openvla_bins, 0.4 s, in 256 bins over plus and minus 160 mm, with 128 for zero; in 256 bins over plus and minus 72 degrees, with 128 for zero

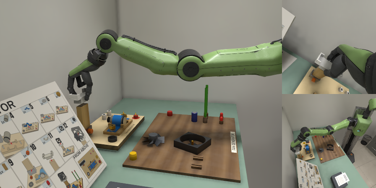R -214 9 937, 0 96 27, -96 -7 28, 25, tips 15 26 124, 24 66 125, 7 65 125, -10 42 56. Base. Camera 428, -3 -96 -27

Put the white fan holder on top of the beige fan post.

128 130 129 128 128 128 27 128 128 128 128 128 128 128 128 128 128 128 128 128 128 128
